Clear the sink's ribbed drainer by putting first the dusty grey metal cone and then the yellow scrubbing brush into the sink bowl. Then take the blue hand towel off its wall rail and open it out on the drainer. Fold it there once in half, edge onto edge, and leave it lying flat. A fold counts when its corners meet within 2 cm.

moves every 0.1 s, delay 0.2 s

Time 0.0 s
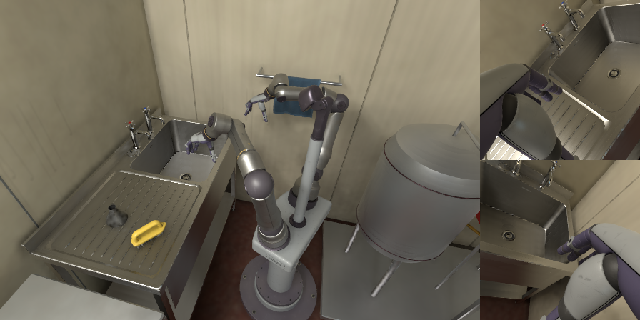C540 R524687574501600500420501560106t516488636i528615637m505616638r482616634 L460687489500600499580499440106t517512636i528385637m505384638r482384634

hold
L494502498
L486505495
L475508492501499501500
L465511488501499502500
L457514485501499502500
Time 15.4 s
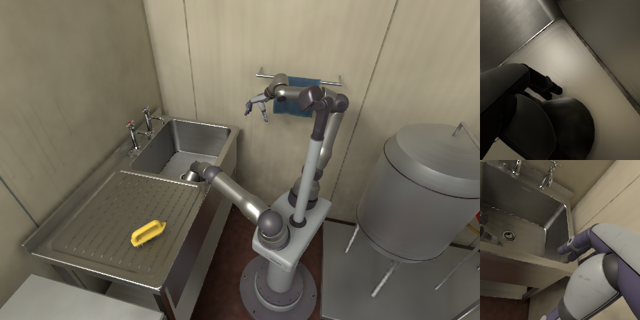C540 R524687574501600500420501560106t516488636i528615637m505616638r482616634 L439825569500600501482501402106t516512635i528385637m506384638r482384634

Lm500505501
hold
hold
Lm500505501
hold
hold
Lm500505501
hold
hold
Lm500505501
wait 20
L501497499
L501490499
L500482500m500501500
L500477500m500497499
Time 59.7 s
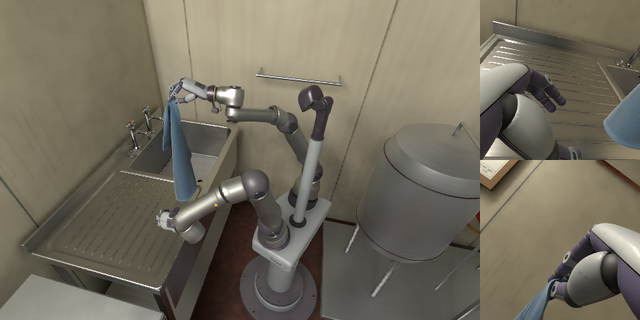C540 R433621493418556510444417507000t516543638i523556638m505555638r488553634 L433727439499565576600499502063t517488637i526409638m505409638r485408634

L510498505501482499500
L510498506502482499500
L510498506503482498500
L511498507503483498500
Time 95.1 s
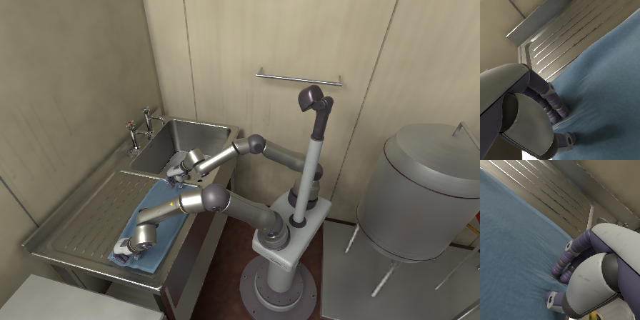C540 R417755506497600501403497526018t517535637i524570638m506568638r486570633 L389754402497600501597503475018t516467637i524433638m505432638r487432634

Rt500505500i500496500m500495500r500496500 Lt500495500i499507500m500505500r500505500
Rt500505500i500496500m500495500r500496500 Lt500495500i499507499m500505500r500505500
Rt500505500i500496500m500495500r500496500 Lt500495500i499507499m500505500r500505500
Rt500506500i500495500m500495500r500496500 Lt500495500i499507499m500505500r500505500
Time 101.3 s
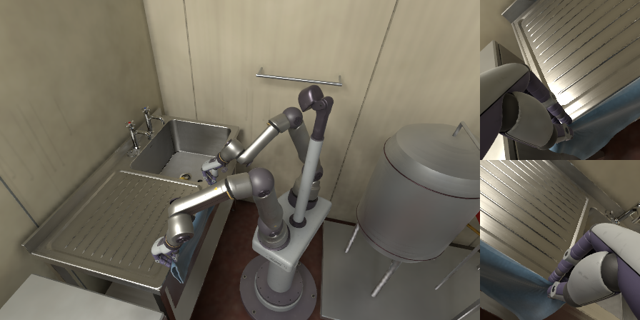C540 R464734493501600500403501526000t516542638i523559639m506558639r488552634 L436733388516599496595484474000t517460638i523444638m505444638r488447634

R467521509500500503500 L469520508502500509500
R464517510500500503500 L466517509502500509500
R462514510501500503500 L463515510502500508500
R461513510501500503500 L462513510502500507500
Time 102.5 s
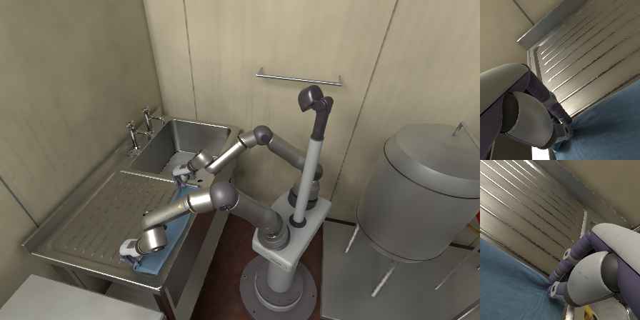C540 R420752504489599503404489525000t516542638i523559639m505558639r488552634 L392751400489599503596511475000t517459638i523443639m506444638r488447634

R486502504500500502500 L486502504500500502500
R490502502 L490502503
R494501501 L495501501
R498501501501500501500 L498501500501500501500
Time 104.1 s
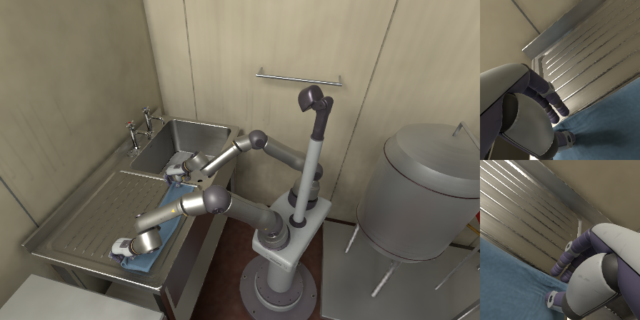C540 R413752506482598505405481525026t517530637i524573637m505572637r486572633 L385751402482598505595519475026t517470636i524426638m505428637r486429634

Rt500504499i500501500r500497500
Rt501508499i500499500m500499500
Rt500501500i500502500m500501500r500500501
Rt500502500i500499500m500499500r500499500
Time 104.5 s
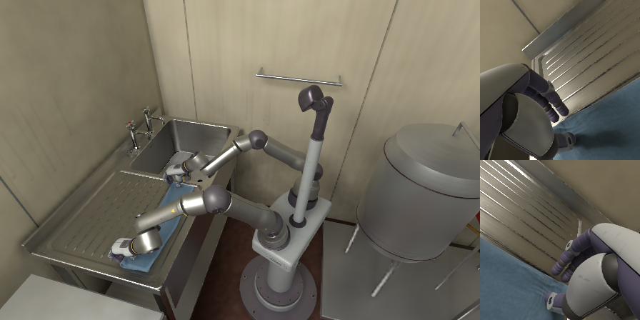C540 R413752506482598505405481525022t517534636i524573637m505572637r487570633 L385751402482598505595519475024t517469637i524428638m506428637r486428633

Rt499496501i500499501r500503500 L500499500500500501500
R500497500500500501500m500499500 L500496500
R500492500500500502500 L500493500501500502500
R502487500501500502500t500498500 L502487500501500502500
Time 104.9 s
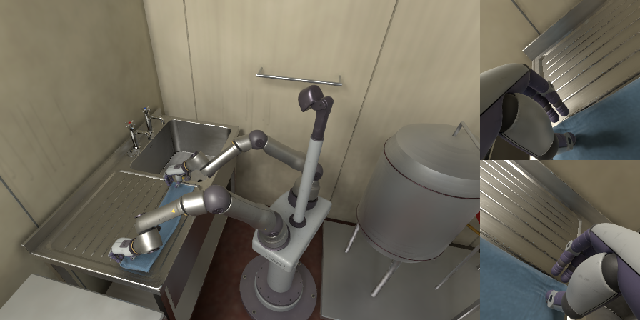C540 R413752506481598505405481525022t516533637i524572638m506571637r486572634 L385751402481598505595519475024t517469637i524428638m506428637r486428633

R505483499501500502500 L504483498500500502500
R510478498 L509478498
R515475497t500498500i500502500m500503501r500502500 L514475496t500503500i500497500m500497500r500496500
R522473496499500498500t500492500i501508500m500508501r499508500 L521472493500500498500t500509500i501491500m500491500r499491500
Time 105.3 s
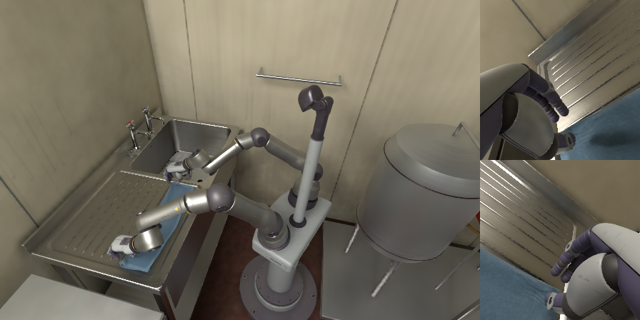C540 R415744506479598506406478525024t516531637i524572638m505571637r486573634 L387744401478598505594522475024t517469637i524428638m505428637r486428633

R527472496499500495500t500487500i501512500m500513500r499511500 L527472492499500495500t500513500i501488500m500488500r499489500
R533472495499500494500r499510500 L532472490498500494500t500510500r499491500
R538474494498500493500 L535473489498500493500
R540475494498500492500 L537474488498500492500
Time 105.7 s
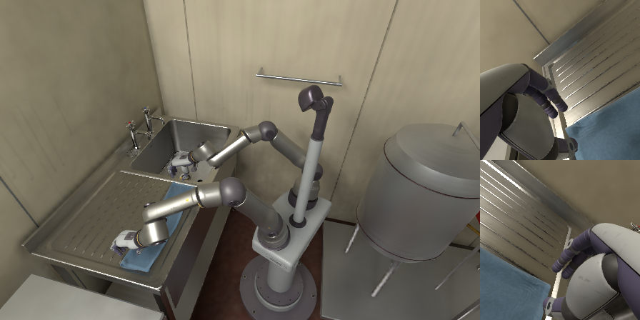C540 R426732504483599504405483525046t516520637i525582638m506583638r485583634 L399732398484599504595517475046t517480637i525417638m505417637r485417634

R539476495498500491500 L537476489498500492500r500499500
R535479495498500492500 L533479490498500493500
R529483496499500494500 L528483491499500494500
R522487496499500495500 L521487493499500495500
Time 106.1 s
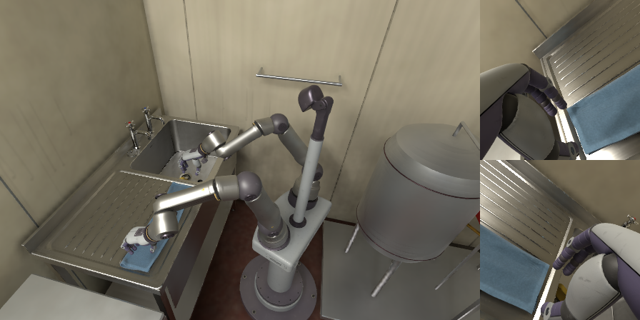C540 R443722501494600501404494526050t516518637i525584638m506585638r485585634 L415721393494600501597506475050t516482637i525416638m506416637r485415634

R516490498499500496500 L515490495499500496500
R508494499 L508495497
hold
R500500500500500499500
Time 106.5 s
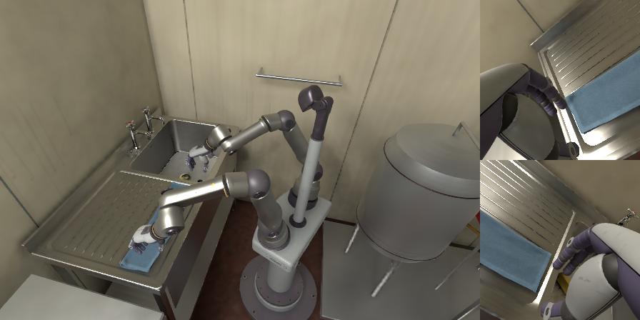C540 R451718500499600500403499526050t516518637i525584638m505585638r485585634 L422717391499600500597501475050t516482637i525416638m505416637r485415634

hold
hold
hold
hold
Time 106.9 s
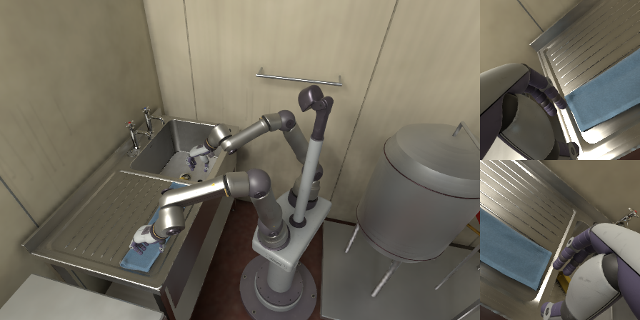C540 R451718500500600500403500526050t516518637i525584638m505585638r485585634 L422717391500600500597500475050t516482637i525416638m506416637r485415634

hold
hold
hold
hold
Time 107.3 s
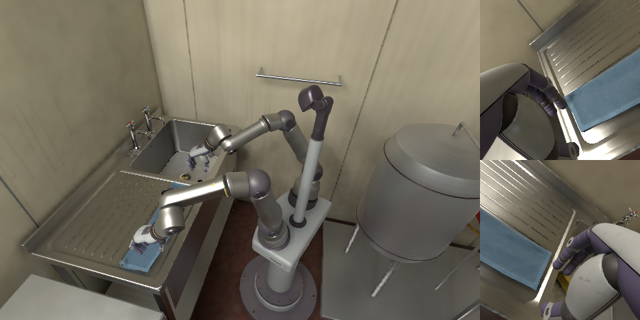C540 R451718500500600500403500526050t516518637i525584638m505585638r485585634 L422717391500600500597500475050t516482637i525416638m506416637r485415634

hold
hold
hold
hold
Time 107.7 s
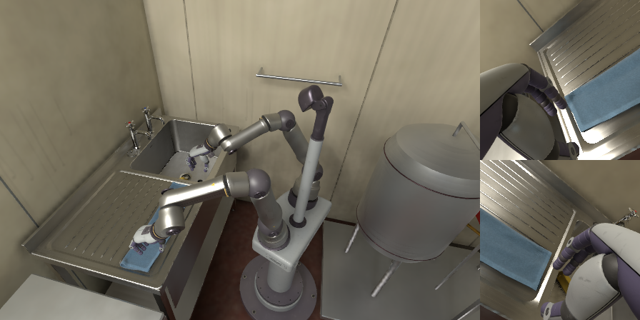C540 R451718500500600500403500526050t516518637i525584638m506585638r485585634 L422717391500600500597500475050t516482637i525416638m506416637r485415634

done
